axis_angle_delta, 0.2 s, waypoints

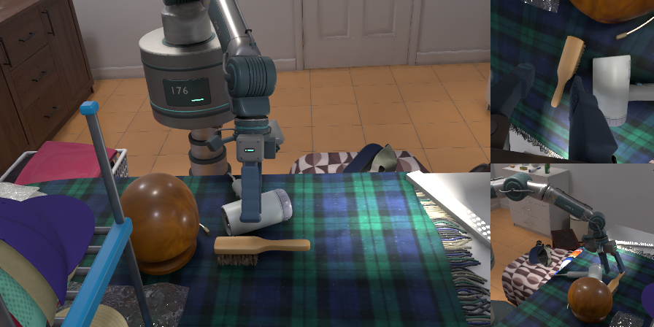R 817 267 876, 34 -3 -94, -94 -4 -34, 61. Camera 1572 374 1446, -84 -13 -52, -10 99 -8

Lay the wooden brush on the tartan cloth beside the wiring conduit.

position: 0.0 -0.1 -0.7; rotation: 0.53 0.45 -0.72 0.7; gripper: 5.8
